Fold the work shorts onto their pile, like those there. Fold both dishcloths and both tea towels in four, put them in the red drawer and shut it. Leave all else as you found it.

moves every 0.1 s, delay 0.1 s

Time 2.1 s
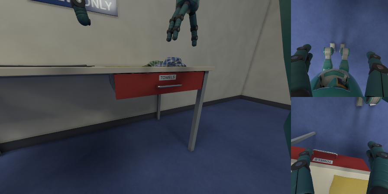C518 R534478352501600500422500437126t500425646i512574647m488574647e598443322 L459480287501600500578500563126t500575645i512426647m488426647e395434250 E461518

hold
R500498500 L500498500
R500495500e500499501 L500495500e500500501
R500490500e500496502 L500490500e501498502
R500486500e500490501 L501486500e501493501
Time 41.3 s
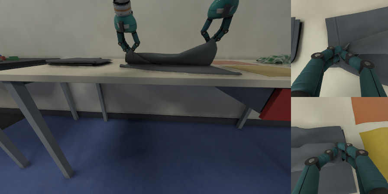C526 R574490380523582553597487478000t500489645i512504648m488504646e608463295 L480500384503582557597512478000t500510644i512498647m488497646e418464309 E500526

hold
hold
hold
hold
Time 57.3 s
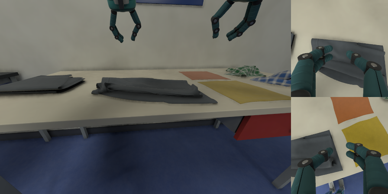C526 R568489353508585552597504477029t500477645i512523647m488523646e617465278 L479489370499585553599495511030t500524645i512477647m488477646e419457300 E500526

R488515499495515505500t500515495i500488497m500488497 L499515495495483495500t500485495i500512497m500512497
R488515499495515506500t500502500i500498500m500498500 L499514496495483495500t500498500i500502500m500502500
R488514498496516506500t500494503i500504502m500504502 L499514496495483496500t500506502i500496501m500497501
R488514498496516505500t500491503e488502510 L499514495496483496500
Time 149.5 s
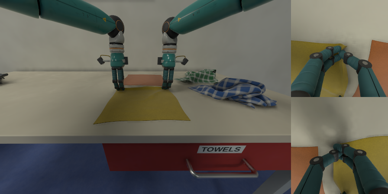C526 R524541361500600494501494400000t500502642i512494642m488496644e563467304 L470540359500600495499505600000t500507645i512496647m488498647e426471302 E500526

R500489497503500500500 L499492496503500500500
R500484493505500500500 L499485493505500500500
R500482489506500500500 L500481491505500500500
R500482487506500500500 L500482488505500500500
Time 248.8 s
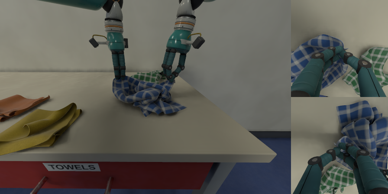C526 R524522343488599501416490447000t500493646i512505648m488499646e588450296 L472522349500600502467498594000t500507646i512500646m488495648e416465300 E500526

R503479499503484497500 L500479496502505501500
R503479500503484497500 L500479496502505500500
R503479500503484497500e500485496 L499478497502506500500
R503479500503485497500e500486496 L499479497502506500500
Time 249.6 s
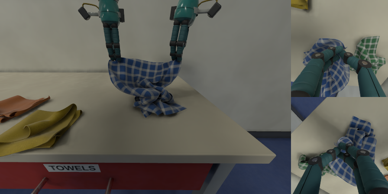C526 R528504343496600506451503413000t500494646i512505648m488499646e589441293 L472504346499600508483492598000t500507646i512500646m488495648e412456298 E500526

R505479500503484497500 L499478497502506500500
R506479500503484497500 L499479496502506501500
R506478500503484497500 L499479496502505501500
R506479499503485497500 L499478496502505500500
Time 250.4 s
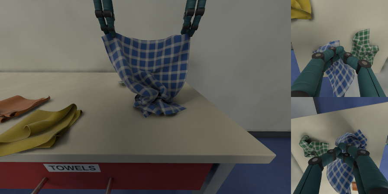C526 R533486343500599514494514401000t500495646i512506648m488498645e592434290 L471486343500599514498486599000t500506646i512502645m488494648e410448296 E500526

R502495500501496499500
L499499500
hold
hold
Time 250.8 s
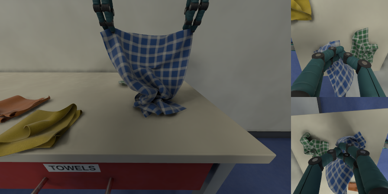C526 R533484343500599515500515401000t500495646i512506648m488498646e592433289 L471484343500599515500485599000t500506646i512502645m488494648e410446295 E500526

hold
hold
hold
hold
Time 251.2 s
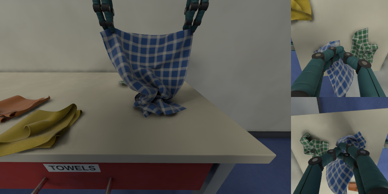C526 R533484343500599515500515401000t500495646i512506648m488498646e592433289 L471484343500599515500485599000t500506646i512502645m488494648e410446295 E500526

hold
hold
hold
hold
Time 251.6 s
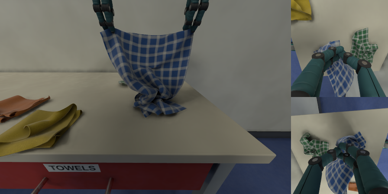C526 R533484343500599515500515401000t500495646i512506648m488498646e592433289 L471484343500599515500485599000t500506646i512502645m488494648e410446295 E500526

hold
hold
hold
hold
hold
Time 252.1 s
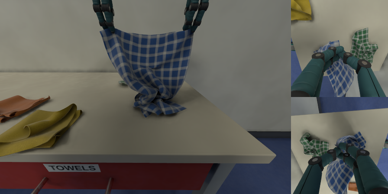C526 R533484343500599515500515401000t500495646i512506648m488498646e592433289 L471484343500599515500485599000t500506646i512502645m488494648e410446295 E500526

hold
hold
hold
hold
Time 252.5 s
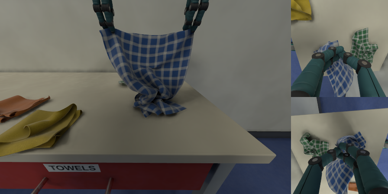C526 R533484343500599515500515401000t500495646i512506649m488498646e592433289 L471484343500599515500485599000t500506646i512502645m488494648e410446295 E500526

hold
hold
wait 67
R500499500 L500499500
R500493499501500500500 L500493499501500500500
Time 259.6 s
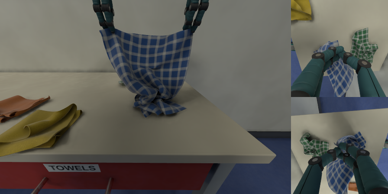C526 R533484343500599515500515401000t500495646i512506649m488498646e592433289 L471484343500599515500485599000t500506646i512502645m488494648e410446295 E500526

R500485497502500500500 L500485497502500500500
R501476495504500500500 L499476495504500500500
R501470493505500500500 L499470494505500500500e497479493
R501467493505500500500e502482489 L499467493505500500500e498473489
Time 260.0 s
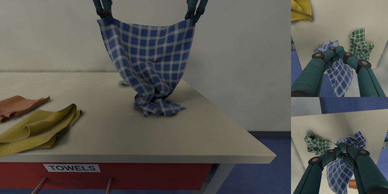C526 R534476341500598520500520402000t500495646i512506649m488498646e593430287 L470476342500598519500481598000t500506646i512502645m488494648e409443294 E500526

R501468493505500500500e501482489 L499467493505500500500e499477491
R501466493505500500500 L500466493505500500500e498479490
R501469493505500499500 L500469493505500500500e499477489
R501467494505500500500 L499467494505500500500e500477489
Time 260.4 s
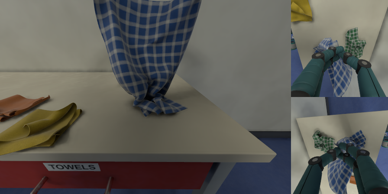C526 R534459338500596528500528404000t500495646i512506649m488498646e594422281 L470459338500596528500472596000t500506646i512502645m488494648e408429288 E500526

R501467493505500500500 L499467493505500500500e501481490
R501467493505500500500 L499467493505500500500e501479488
R501468493505500500500 L499468493505500500500e501479487
R500467493505500500500 L499467493505500500500e502482489
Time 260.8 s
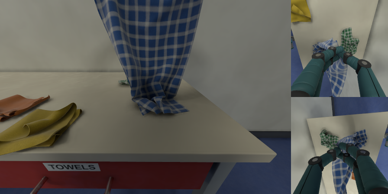C526 R534446336500594535500535406000t500495646i512506649m488498646e594418279 L470446336500594535500465594000t500506646i512502645m488494648e409423285 E500526

R500468493505500499500 L499468493504500500500e504485492
R500468493505500500500 L500467493505500500500
R501468493505500500500 L500468493505500500500
R501469493505500500500 L500468493505500500500
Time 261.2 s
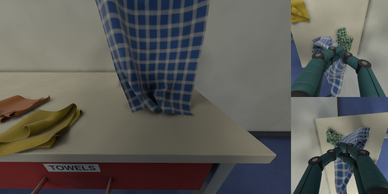C526 R535430332500591542500542409000t500495646i512506649m488498646e592411274 L469430333500591542500458591000t500506646i512502645m488494648e411414280 E500526

R500469493505500500500 L499468493505500500500
R500476494504500500500 L499476495504500500500
R500484496 L500485497503500500500
R500493499501500499500 L500493499
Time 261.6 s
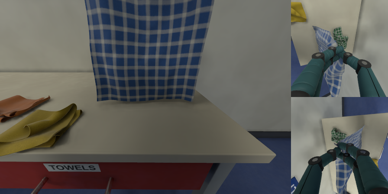C526 R535420330500588547500547412000t500495646i512506649m488498646e591408272 L469420331500588547500453588000t500506646i512502645m488494648e412411278 E500526

R500498500
L500500500
hold
hold
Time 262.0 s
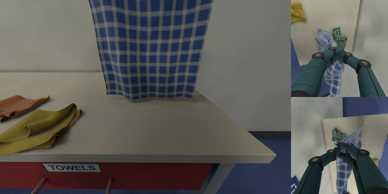C526 R535419330500588548500548412000t500495646i512506649m488498646e590407272 L469419330500588548500452588000t500506646i512502645m488494648e413410277 E500526

hold
hold
hold
hold
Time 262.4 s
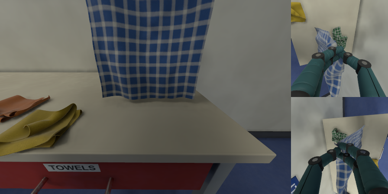C526 R535419330500588548500548412000t500495646i512506649m488498646e590407272 L469419330500588548500452588000t500506646i512502645m488494648e412410277 E500526

hold
hold
hold
hold
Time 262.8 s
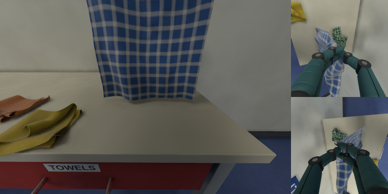C526 R535419330500588548500548412000t500495646i512506649m488498646e590407272 L469419330500588548500452588000t500506646i512502645m488494648e412410277 E500526

hold
hold
hold
hold
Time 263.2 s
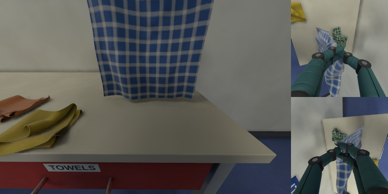C526 R535419330500588548500548412000t500495646i512506649m488498646e590407272 L469419330500588548500452588000t500506646i512502645m488494648e412410277 E500526

hold
hold
hold
hold
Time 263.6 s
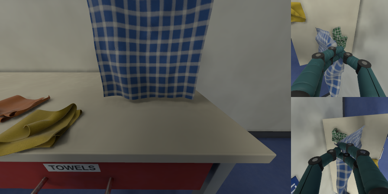C526 R535419330500588548500548412000t500495646i512506649m488498646e590407272 L469419330500588548500452588000t500506646i512502645m488494648e412410277 E500526

hold
hold
hold
hold
hold
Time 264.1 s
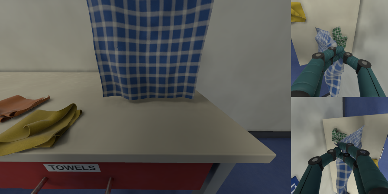C526 R535419330500588548500548412000t500495646i512506649m488498646e590407272 L469419330500588548500452588000t500506646i512502645m488494648e412410277 E500526

hold
hold
hold
hold
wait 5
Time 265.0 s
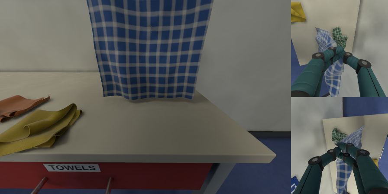C526 R535419330500588548500548412000t500495646i512506649m488498646e590407272 L469419330500588548500452588000t500506646i512502645m488494648e412410277 E500526

hold
hold
hold
hold
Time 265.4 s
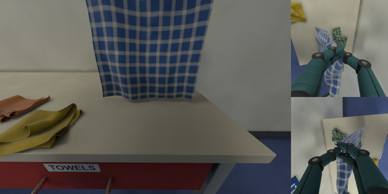C526 R535419330500588548500548412000t500495646i512506649m488498646e590407272 L469419330500588548500452588000t500506646i512502645m488494648e412410277 E500526

hold
hold
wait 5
B498500500
B489498500
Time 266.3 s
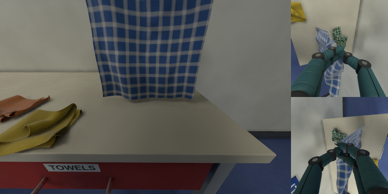C526 R535419330500588548500548412000t500495646i512506649m488498646e590407272 L469419330500588548500452588000t500506646i512502645m488494648e412410277 E500526

B475494499
B462491499
R502497493501500501500 B455490498
B458491498
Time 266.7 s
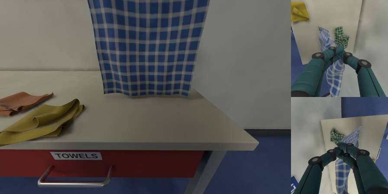C526 R535419330500588548500548412000t500495646i512506649m488498646e591407269 L469419330500588548500452588000t500506646i512502645m488494648e413410274 E500526

B470494499
B487498500
R499503507
hold
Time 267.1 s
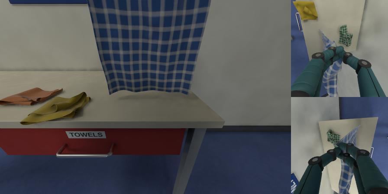C526 R535419330500587548500548413000t500495646i512506649m488498646e590407272 L469419330500588548500452588000t500506646i512502645m488494648e412410278 E500526

hold
hold
hold
hold
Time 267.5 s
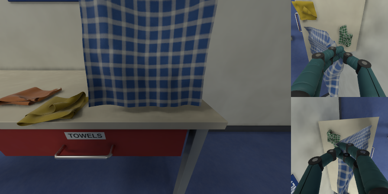C526 R535419330500588548500548412000t500495646i512506649m488498646e590407272 L469419330500588548500452588000t500506646i512502645m488494648e412410277 E500526

hold
hold
hold
hold
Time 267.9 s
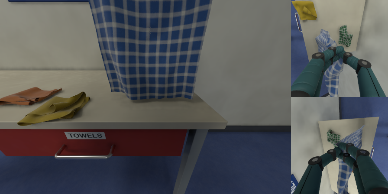C526 R535419330500588548500548412000t500495646i512506649m488498646e590407271 L469419330500588548500452588000t500506646i512502645m488494648e413410277 E500526

R500500499 L500500499
R500499494499500500500 L500499494499500500500
R500498487498500500500 L500498486498500500500
R500497478497500500500 L500496478497500500500e495491489
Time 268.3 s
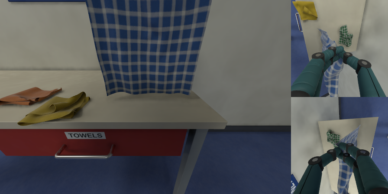C526 R535419329500588547500547412000t500495646i512506649m488498646e591407271 L469419329500588547500453588000t500506646i512502645m488494648e412410277 E500526

R500497472496500500500 L499496472496500500500e494489486
R500497470496500500500 L499498469496499500500e494492489
R499499471495500500500 L500500470495499500500e496496492
R499500471494500500500 L500499470494500500500
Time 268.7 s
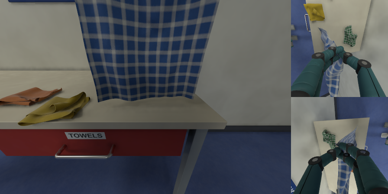C526 R535418316500591542500542409000t500495646i512506649m488498646e593405268 L469418316500591542500458591000t500506646i512502645m488494648e410406271 E500526

R500502469493500499500 L499502469493500500500
R500503466493500499500 L500503466493500500500
R501507465492500500500 L500507466492500500500
R501511473491500500500 L500510473492500500500
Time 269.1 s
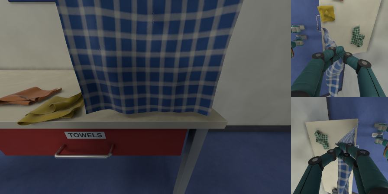C526 R534419301500594533500533406000t500495646i512506649m488498646e595404265 L469419301500594533500467594000t500506646i512502645m488494648e407405269 E500526

R500514483492500500500 L500514482492500500500
R500521494492500500500e506505501 L500521494492500500500
R500527502492500500500 L500527503492500500500
R500529508493500500500 L501529508493500500500
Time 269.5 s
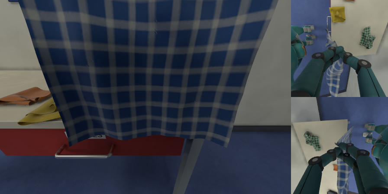C526 R535425295500597523500523403000t500495646i512506649m488498646e597406265 L469425294500597523499477597000t500506646i512502645m488494648e406406269 E500526

R500528511494500500500 L500528511494500500500
R500523516495500500500 L500524516495500500500
R500518522496500500500 L500519522496500500500e500508508
R500516527497500500500 L500516527497500500500e502502504
